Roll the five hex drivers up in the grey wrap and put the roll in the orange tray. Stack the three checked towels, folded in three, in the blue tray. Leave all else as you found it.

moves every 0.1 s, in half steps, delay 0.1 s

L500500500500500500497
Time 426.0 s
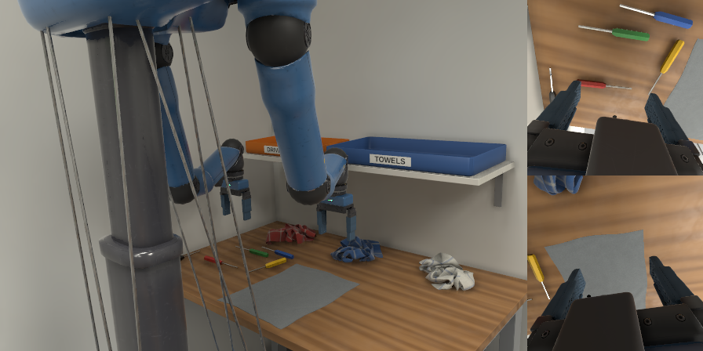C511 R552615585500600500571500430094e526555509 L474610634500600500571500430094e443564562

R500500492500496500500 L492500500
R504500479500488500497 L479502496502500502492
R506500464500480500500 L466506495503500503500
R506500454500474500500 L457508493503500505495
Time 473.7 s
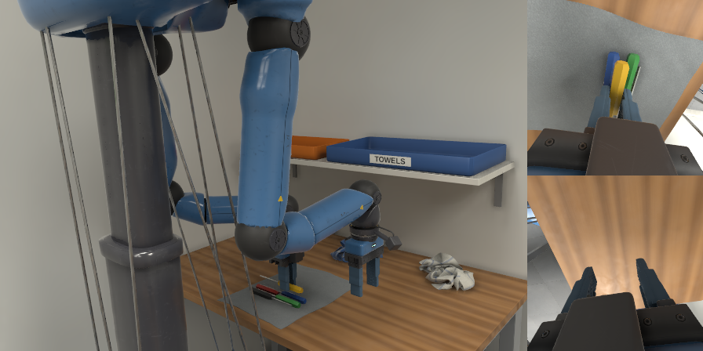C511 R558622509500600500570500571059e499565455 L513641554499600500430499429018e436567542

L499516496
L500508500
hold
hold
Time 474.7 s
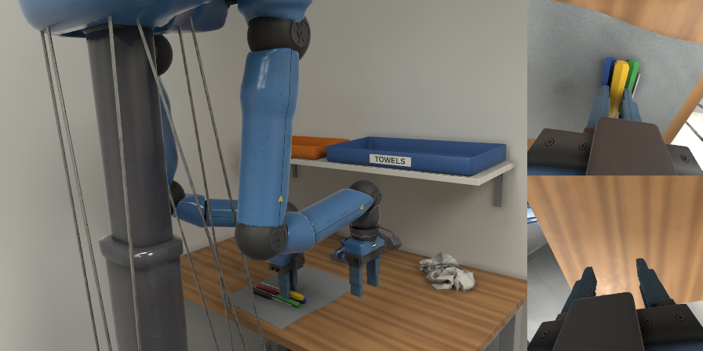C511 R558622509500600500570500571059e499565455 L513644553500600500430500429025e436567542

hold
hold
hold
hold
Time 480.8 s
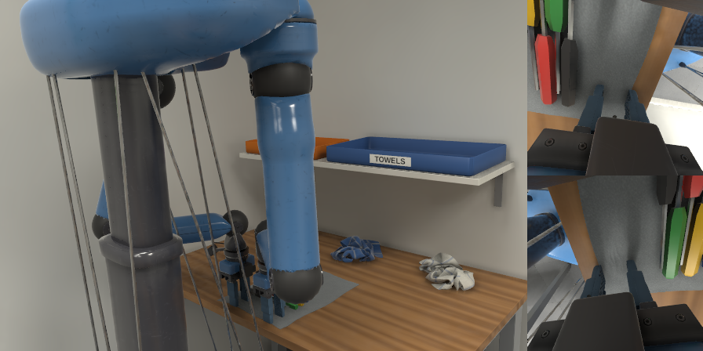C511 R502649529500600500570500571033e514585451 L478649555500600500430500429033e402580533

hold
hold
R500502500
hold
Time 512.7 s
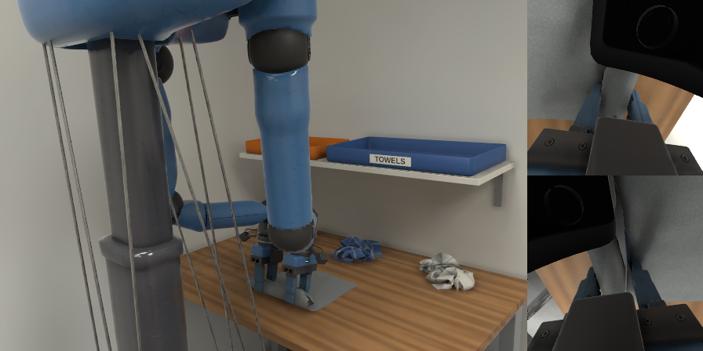C511 R519647549485598484569522569046e514572480 L496647571485598484431478431039e435573542

R498492498482500518500 L500492500480500521500
R500492500482500518500 L502492502482498520500
R500492500480498521500 L502492502482498518500
R500492500480498521500 L500492500480500519500
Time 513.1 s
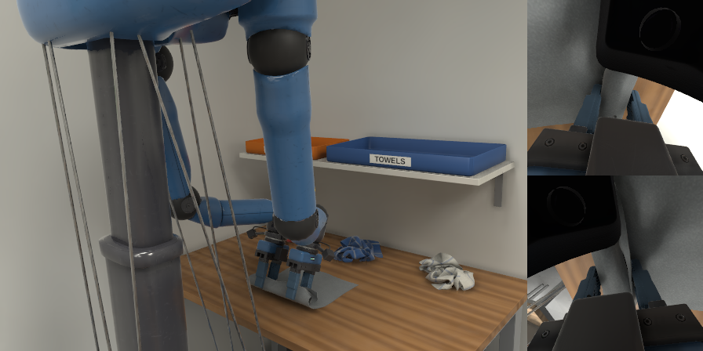C511 R518646549471591471564541564046e517569491 L496646571471591471436458435039e445572548

R500492500480500519500 L500492500480500521497
R498494498480500519500 L500492500480498521500
R500494500482500520500 L500492502480498519500
R500494498483500518500 L502492502483500516500
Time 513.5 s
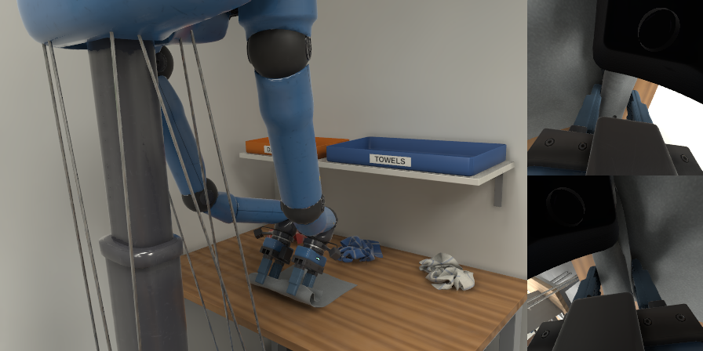C511 R518644549458580457556560557046e522564503 L496644571457580457444439443039e456569556

R500496498485498516500 L502494500485500516500
R498498500487498513507 L500496500488500513500
R498498498490500508500 L500498500492498508500
R498498498495500505500 L500498500495498505500
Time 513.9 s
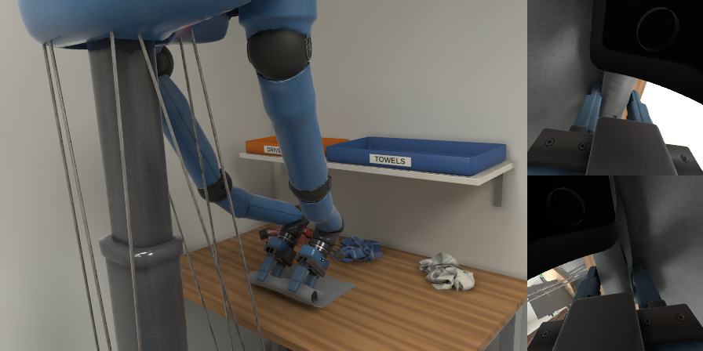C511 R519643549450569449549572549046e528555517 L496643571449570449451428451038e466565562

hold
hold
L500500500502500500497
hold
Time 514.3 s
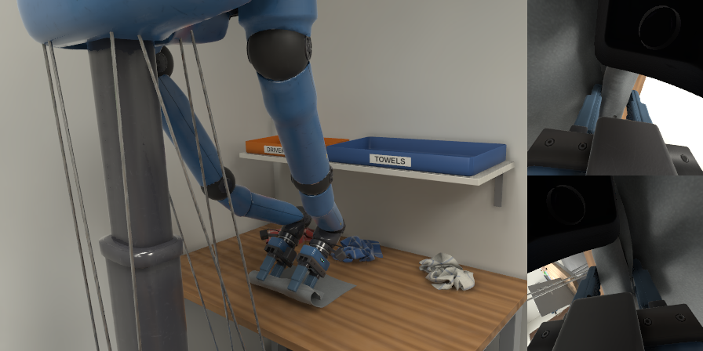C511 R518643549448568448548573548047e530552521 L496643571449568448452427452038e468563564

hold
R500500498 L497494495500498500522
L492488490
L492490492
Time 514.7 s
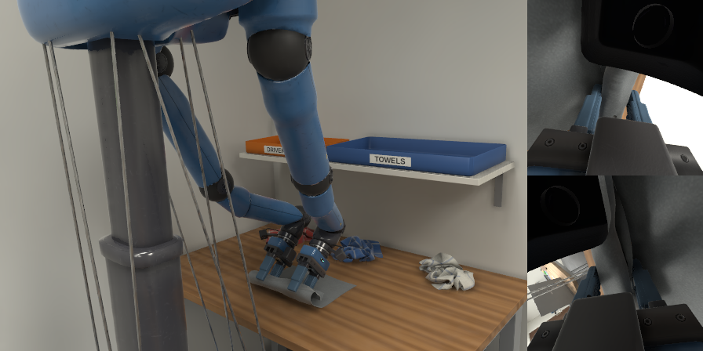C511 R518643549448568448547574549047e529553521 L495642570449568448452427451038e465565562

L495496497502500500500
R500500500500500498507 L502502502510502492500
L505508505518502482500
L505510505523500476500
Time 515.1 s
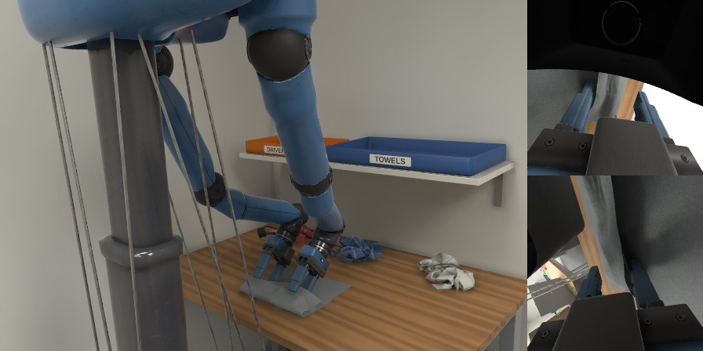C511 R518643549449568448548573548043e529553521 L495642570452574452448432448060e463566560

L503506503520498481500
L500502502
R500500500500500500497
hold
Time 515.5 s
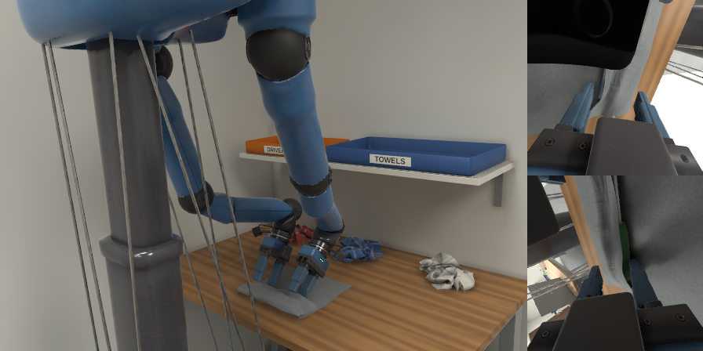C511 R518643549449568448548573548038e529553521 L496643571461583460442445440060e454570554

R500500502500500500497
hold
R500498498502500500497
hold
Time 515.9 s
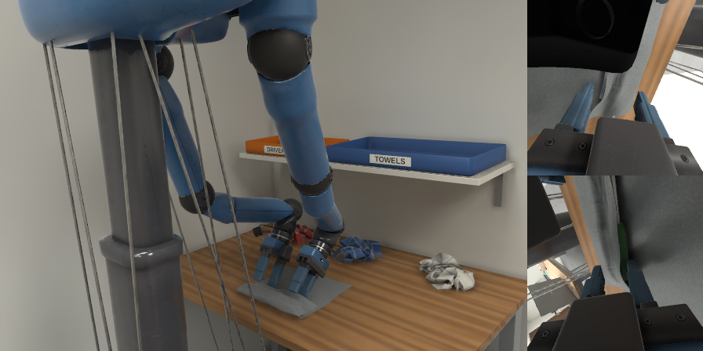C511 R518643549449568448548573548032e529552521 L496644571461583460442444441060e454570554

R500500498500500500497
hold
R500500502500500500497
hold
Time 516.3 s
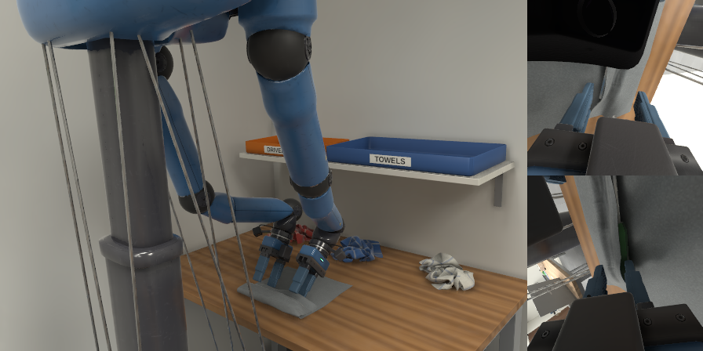C511 R518643549449568448548573549026e529553520 L496644571461583460442444441060e454570554

R500500500500500500497
hold
R500498498500500500497
hold
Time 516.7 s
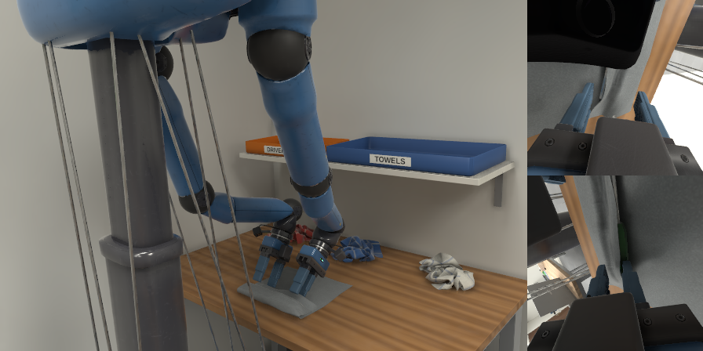C511 R518643549449568448548573549020e529553520 L496644571461583460442444441060e454570554

R500500500500500500497
hold
R500500500500500500497
hold
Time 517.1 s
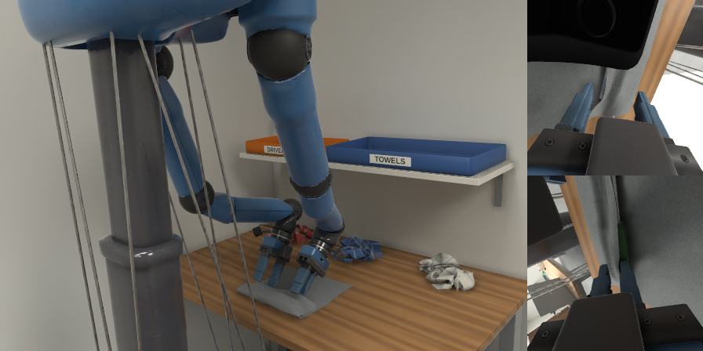C511 R518643549449568448548573549014e529553520 L496644571461583460442444441060e454570554

R500500500500500500497
hold
R500498500500500500497
hold
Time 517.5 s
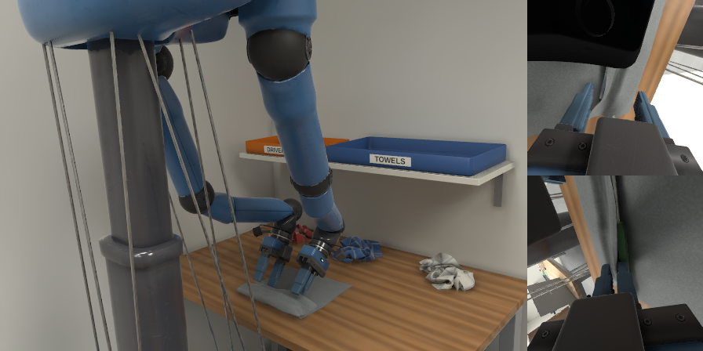C511 R518643549449568448548573549006e529553520 L496644571461583460442444441060e454570554

R500500498500500500497
hold
hold
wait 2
R500500500500500500507
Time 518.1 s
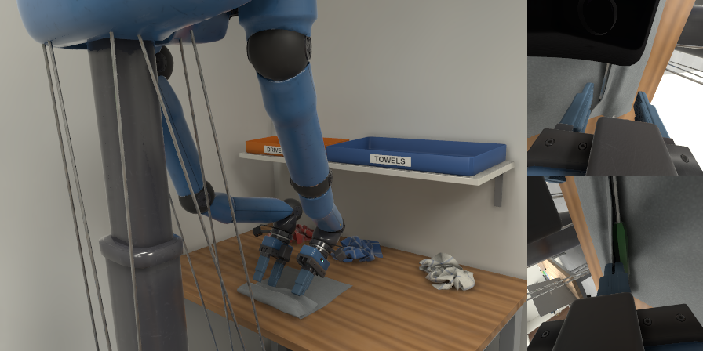C511 R518643549449568448548573549002e529553520 L496644571461583460442444441060e454570554

R500498500500500500490 L500500500500500500460
R500496500 L500498500502500498460
R500492500 L500496500503500497486
R500486502502500498500 L500492500505500497500
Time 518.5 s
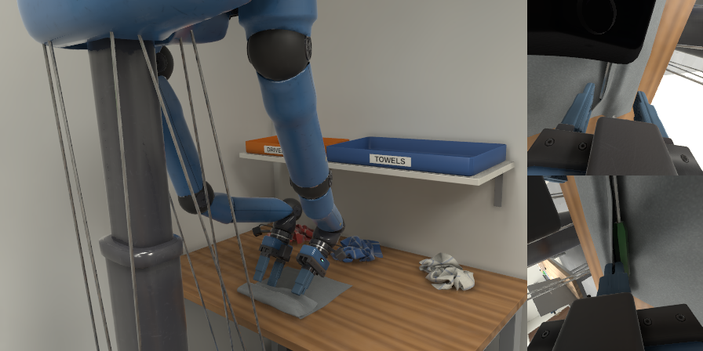C511 R519643549449568448548573549002e529554519 L496643571462584461442445440050e454570554

R500484500 L502490500507500494514
R500484498502500500500 L502490500507500492500
R500484500502500500500 L500490500508500490500
R500484500 L500490500510500490500
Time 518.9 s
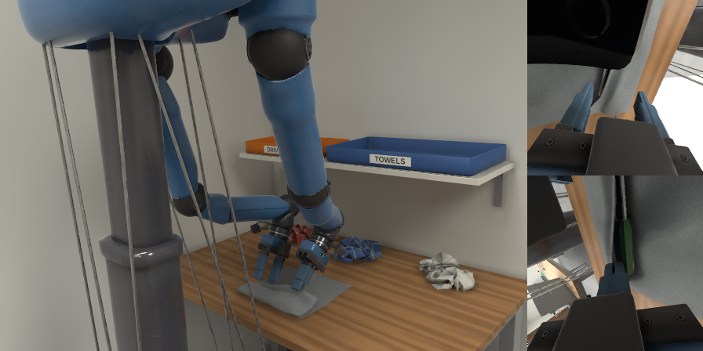C511 R519639549450570449549572550002e527558514 L496641571466587465439451438060e450571552

R500484500502500498500 L498488498512500489500
R500486502 L498488498510500490500
R500492500 L498492498507500492500
L500496498503500497500
